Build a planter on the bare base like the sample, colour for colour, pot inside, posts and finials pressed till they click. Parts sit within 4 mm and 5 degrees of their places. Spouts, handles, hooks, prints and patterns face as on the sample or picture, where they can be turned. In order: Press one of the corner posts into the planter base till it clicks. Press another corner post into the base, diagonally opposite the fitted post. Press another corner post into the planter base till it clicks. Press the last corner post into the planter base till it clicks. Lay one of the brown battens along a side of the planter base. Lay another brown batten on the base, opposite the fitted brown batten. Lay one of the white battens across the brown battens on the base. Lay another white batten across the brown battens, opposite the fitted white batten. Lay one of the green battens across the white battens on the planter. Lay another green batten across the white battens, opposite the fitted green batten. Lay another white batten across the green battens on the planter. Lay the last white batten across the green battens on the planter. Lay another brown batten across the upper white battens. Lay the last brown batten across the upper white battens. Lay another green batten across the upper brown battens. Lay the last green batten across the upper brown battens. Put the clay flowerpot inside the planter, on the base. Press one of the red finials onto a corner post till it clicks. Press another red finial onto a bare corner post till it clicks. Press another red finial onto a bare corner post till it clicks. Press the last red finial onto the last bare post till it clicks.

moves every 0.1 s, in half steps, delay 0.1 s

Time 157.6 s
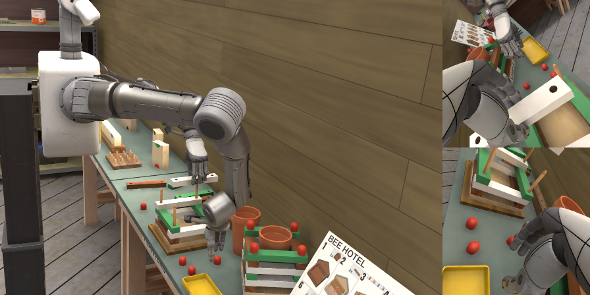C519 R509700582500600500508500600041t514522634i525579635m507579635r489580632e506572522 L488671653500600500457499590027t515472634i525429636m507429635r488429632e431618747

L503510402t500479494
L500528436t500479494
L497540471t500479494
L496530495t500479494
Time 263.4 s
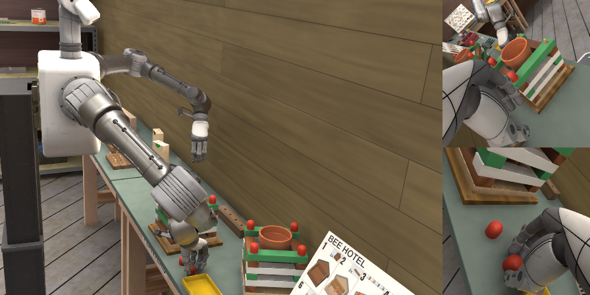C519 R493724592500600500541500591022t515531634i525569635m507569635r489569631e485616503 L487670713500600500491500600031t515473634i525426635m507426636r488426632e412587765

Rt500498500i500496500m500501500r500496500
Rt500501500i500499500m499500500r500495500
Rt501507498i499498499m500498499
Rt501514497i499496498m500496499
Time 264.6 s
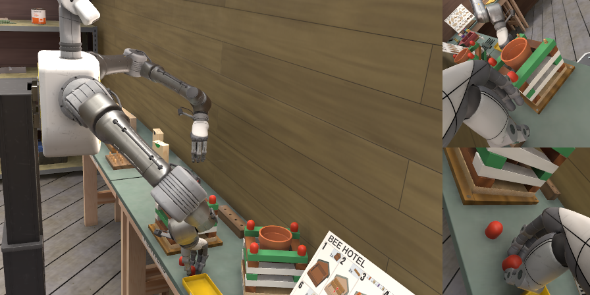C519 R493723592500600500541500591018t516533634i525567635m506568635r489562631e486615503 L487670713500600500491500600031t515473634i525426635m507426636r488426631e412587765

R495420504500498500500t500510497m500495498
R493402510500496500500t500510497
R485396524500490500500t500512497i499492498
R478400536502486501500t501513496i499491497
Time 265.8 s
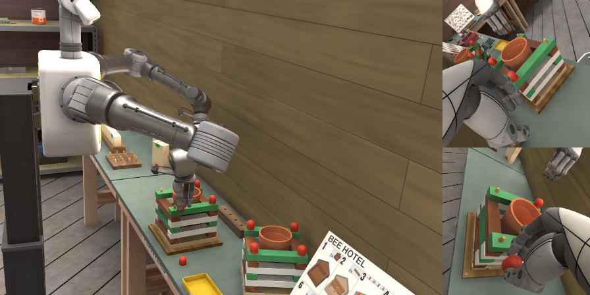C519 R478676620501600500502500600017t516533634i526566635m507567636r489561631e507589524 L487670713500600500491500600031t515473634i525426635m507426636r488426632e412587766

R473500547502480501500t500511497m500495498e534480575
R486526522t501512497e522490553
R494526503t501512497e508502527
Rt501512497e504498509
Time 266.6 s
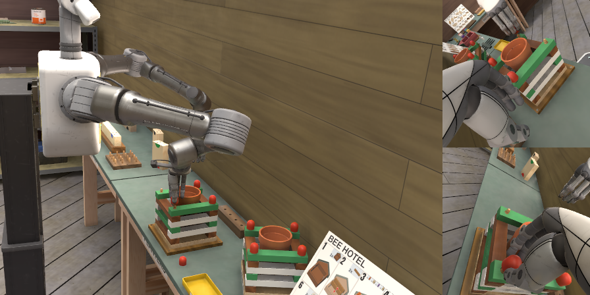C519 R474677629500600500490500600018t516533634i526566635m507567636r489561631e512587536 L487670713500600500491500600031t515473634i525426635m507426636r488426632e412587766

R500504500t501512497i498494498
R501508498t501512497
R501510498t501512497
R499510497e504494514
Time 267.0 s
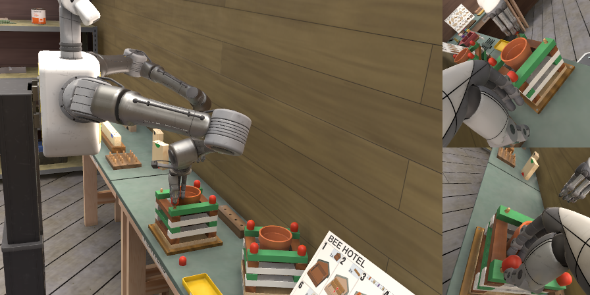C519 R474678629500600500490500600018t516533634i525566635m507567636r489561631e512587536 L487671713500600500491500600031t515473634i525426635m507426636r488426632e412587766

R498510499e506492515
R498510499t501512497e505494512
R498510499
R497512496t501512497
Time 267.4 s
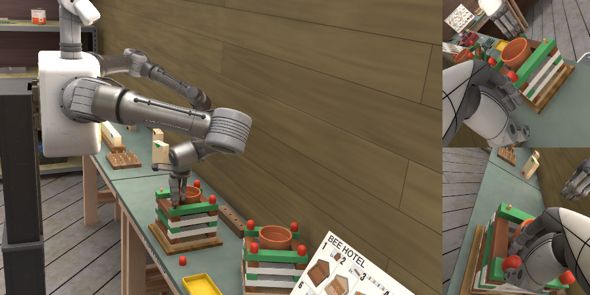C519 R475680629500600500490500600018t516533634i525566635m507567636r489561631e512587538 L487670713500600500491500600031t515473634i525426635m507426636r488426631e412587766

R497508496t501512497
Rt501512497
R498500499t501511497m499494497
Rt501511497
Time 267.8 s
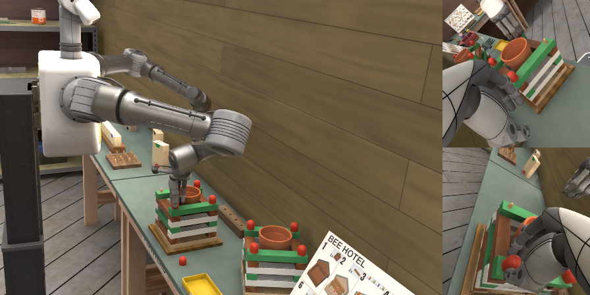C519 R474682629500600500490500600018t516533634i525566635m507567636r489561631e512588538 L487670713500600500491500600031t515473634i525426635m507426636r488426631e412587766

Rt501512497
R498504499t502521493i499489496m500492497
R498510499t503529489i498484494m500490496
R499514497t503530488i498484494
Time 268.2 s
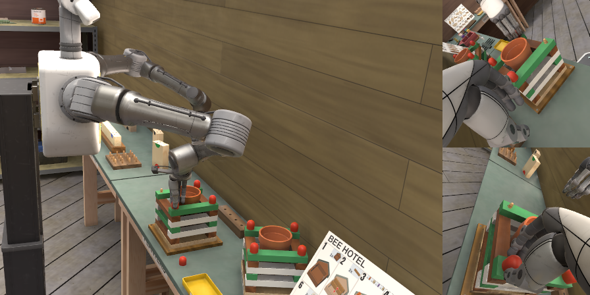C519 R474682629500600500490500600017t516533634i525566635m506566635r489561631e512588538 L487670713500600500491500600031t515473634i525426635m507426636r488426632e412587766

R499520497t504533486i497482493m500489495
R499520497t504537483i497480491m500487494
Rt505539481i497478490m500488495
Rt505539481
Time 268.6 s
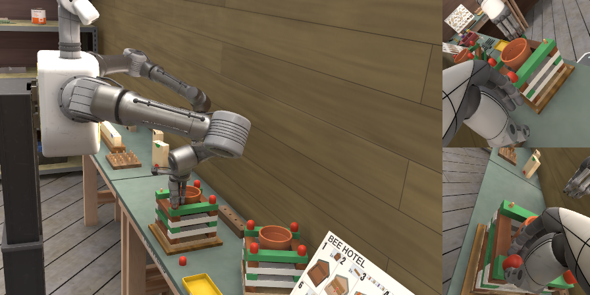C519 R474683629500600500490500600016t516534634i525565635m506566634r489561631e512589538 L487670713500600500491500600031t515473634i525426635m507426636r488426632e412587765

Rt505539481i497478491
Rt504535485i496480492m500489496
R499512497t501517495i497491497m500495498
R498502499t500500501i499500500m500499500
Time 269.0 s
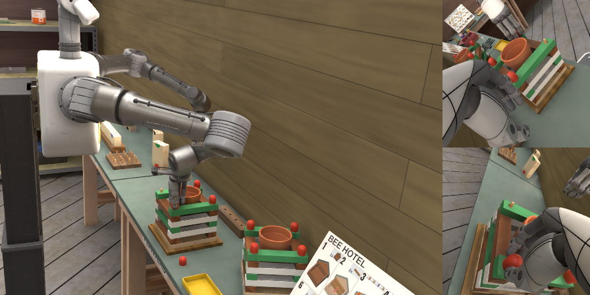C519 R474683629500600500490500600016t516534633i526565635m506567635r489561631e512589538 L487670713500600500491500600031t515473634i525426635m507426636r488426632e412587765

R498500499t500499500m500499500
Ri500501500m500501500r500501500
Rt500501499r500502500
Rt500500499i500502500m500502500r500503500
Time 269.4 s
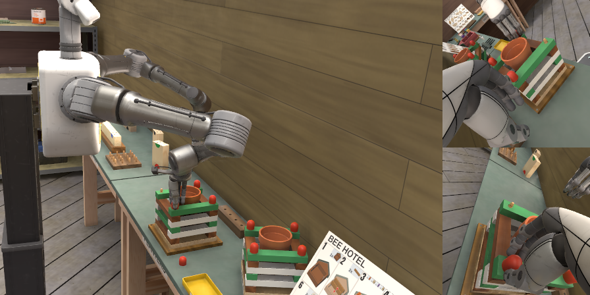C519 R474683629500600500490500600020t515531634i526567635m506568635r489562631e512589538 L487671713500600500491500600031t515473634i525426635m507426636r488426632e412587766

Rt499496500i500506500m500506500r500507500
Rt499495500i499507500m500507500r500510500
Rm500505500r500510500
Rt500499500i499502500m500501500
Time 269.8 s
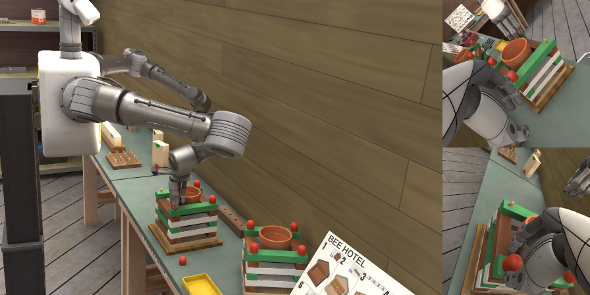C519 R474683629500600500490500600030t515527634i526573635m506574635r489570631e512589538 L487670713500600500491500600031t515473634i525426635m507426636r488426632e412587766

hold
Rr500503501
R498498499
Rt500500501
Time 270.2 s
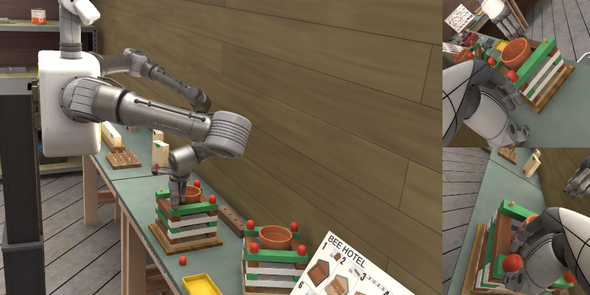C519 R474683629500600500491500600031t515527634i525574635m506574635r489574631e512589538 L487670713500600500491500600031t515473634i525426635m507426636r488426632e412587766

hold
Rt500498500i500502500m500502500r499503500
R498482499r499504500
R499456497t500499500
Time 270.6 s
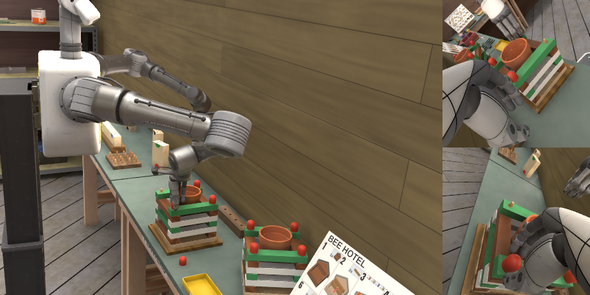C519 R475682629500600500490500600034t514526634i525576635m506575635r488577632e512588538 L487670713500600500491500600031t515473634i525426635m507426636r488426632e412587766

R507438479500506500500r500501500
R516436454500514500500r501499500
R527464428500524500500r501498500
R534502412500528500500
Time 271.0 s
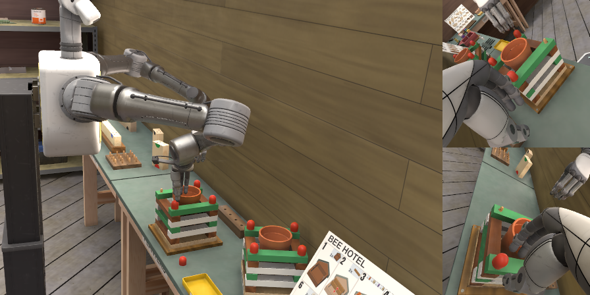C519 R478671621500600500500500600035t514525634i525576635m506576635r489578632e508578526 L487671713500600500491500600031t515473634i525426635m507426636r488426632e412587766

R533540413500528500500r500499500
R527562428500522500500
R518580455499514502500
R509586480500508500500
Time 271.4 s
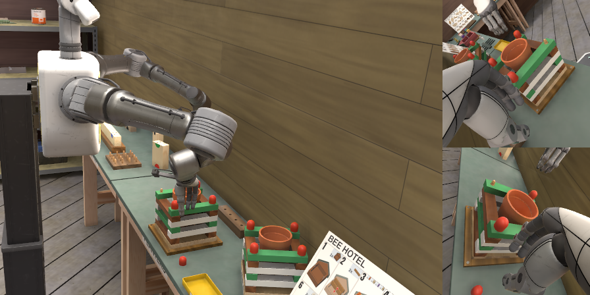C519 R484682606500600500515500599035t514525634i525576635m506576635r489577632e500584512 L487670713500600500491500600031t515473634i525426635m507426636r488426632e412587766

R501590494
R496588498
R496588498
R496588498
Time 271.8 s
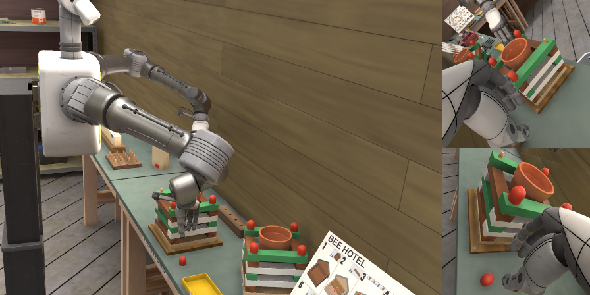C519 R484701606499600500517500599035t514525634i525576635m506576635r489577632e499599513 L487670713500600500491500600031t515473634i525426635m507426636r488426632e412587766

R498576499
R498560499
R497534501
R497514501
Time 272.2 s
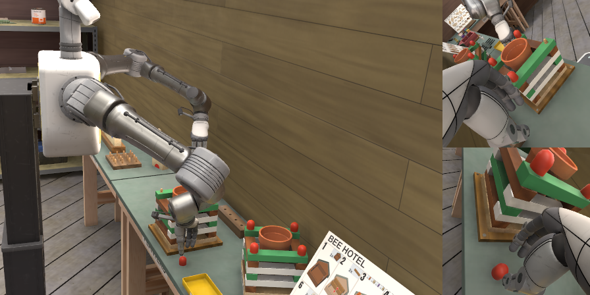C519 R484714606499600500517500599035t514525634i525576635m506576635r489577632e498609515 L487670713500600500491500600031t515473634i525426635m507426636r488426632e412587766

hold
hold
R498516499
R498534499
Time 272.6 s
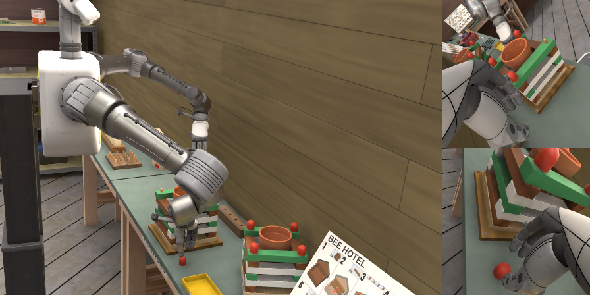C519 R484715606500600500517500599035t514525634i525576635m506576635r489577632e497610515 L487670713500600500491500600031t515473634i525426635m507426636r488426632e412587766

R498542499
R497538501498500499500
R497524501
R497512501
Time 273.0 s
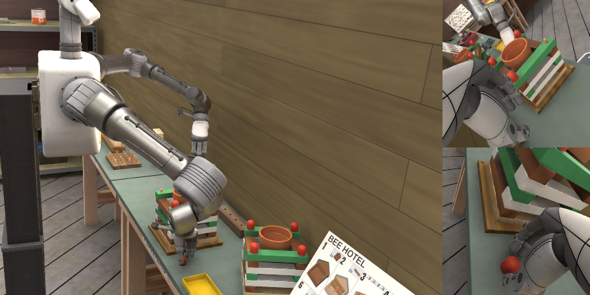C519 R484723606500600500517500599035t514525634i525576635m506576635r489577632e497615518 L487670713500600500491500600031t515473634i525426635m507426636r488426632e412587766

hold
hold
Rt500502500m500499501r500498500
Rt501505500i500496501m500496501r500494500
Rt501505500i500496500
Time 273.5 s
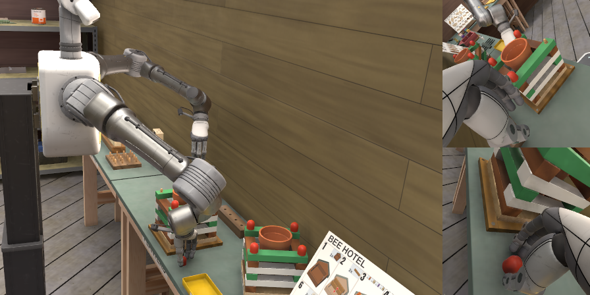C519 R484723606500600500517500599032t515527634i525576635m506575636r489575632e496616518 L487670713500600500491500600031t515473634i525426635m507426636r488426632e412587766

Rt501505500i500495500m500494500r500494500
Rt501504500i500494500m500494500r500494500
Rt501504500m500494500r500494500
Rt500499500i500495500m500499500r500494500
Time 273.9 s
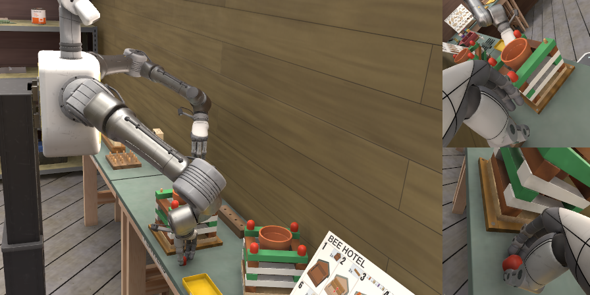C519 R484723606500600500517500599021t515532635i525569636m506569636r489567632e496616518 L487670713500600500491500600031t515473634i525426635m507426636r488426632e412587766

Rt500499500i500494500m500500499r500494500
Ri500494500r500494500
Rt501506499i499498499m500497499r500498500
Rt501513497i499497498m500496499
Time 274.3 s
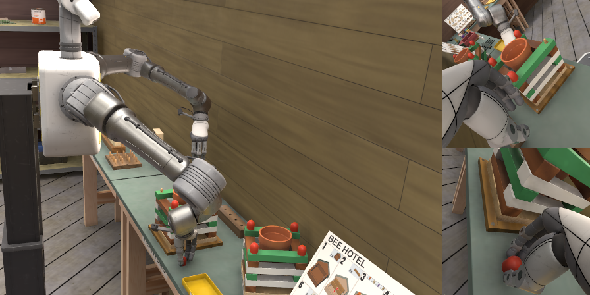C519 R484723606500600500517500599020t515530635i525565636m506568635r489560632e496616518 L487670713500600500491500600031t515473634i525426635m507426636r488426632e412587766

Rt502518495i499494497m500494498
Rt501514496m500496499
Rt501512497i499493498
Rt501511497
